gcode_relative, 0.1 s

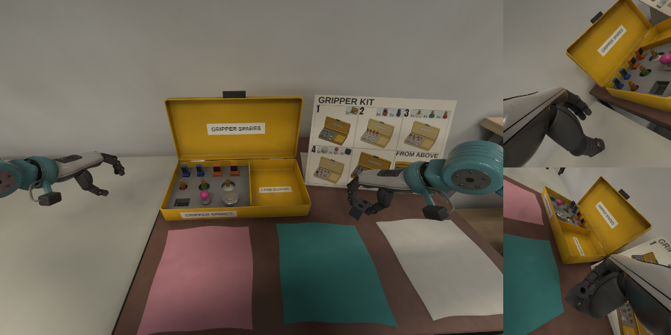R 399 -369 97, 0 0 -100, 92 39 0, 22, tips 15 28 124, 20 64 125, 3 65 125. L 629 261 117, 23 -14 -96, -84 48 -27, 50, tips 15 -14 125, 21 -79 126, 4 -80 126. Base. Head -14 41. Camera 171 -21 496, 73 -19 -66, -25 -97 0

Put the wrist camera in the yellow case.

T1 G91 G1 X13.2 Y11.8 Z6.1 A0.0 B0.1 C-1.1 S6.9
T2 G91 G1 X0.0 Y0.0 Z0.0 A0.0 B0.0 C0.0 S50.1
